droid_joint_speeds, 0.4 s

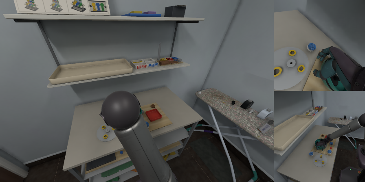R joints -31 31 -27 106 39 10 -25, 587 94 105, 1 0 -100, 100 3 1, 41, tips 15 19 124, 24 75 125, 7 75 126, -10 40 66, -21 39 59. Torso joints 697. Base. Camera 25 124 740, 77 -29 -57, -35 -94 0

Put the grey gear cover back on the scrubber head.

[-0.32, 0.24, 0.01, 0.00, 0.08, -0.18, 0.23, 0.57, 0.000, 0.000, 0.000, 0.000, 0.000, 0.000, 0.000, 0.000, 0.000, 0.000, 0.000, 0.000, 0.000, 0.000, 0.000, 0.000, 0.000, 0.000, 0.000]
